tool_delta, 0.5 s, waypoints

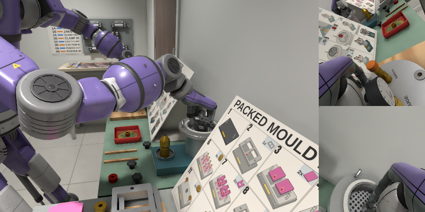R 128 301 588, 8 100 4, 98 -9 16, 3, tips 15 35 124, 15 61 126, 7 44 63, -10 43 56. L -111 367 1034, 12 99 2, -51 4 86, 5, tips 16 -33 107, 19 -62 109, 6 -44 63, -13 -55 121. Base. Camera 423, 0 37 93, 100 0 0

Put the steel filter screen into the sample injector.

R499498515500500500497t502513496i502485494m500501500r500501500 L500500498500500500495t504476485i504524482m500500500r499493503 B500500500
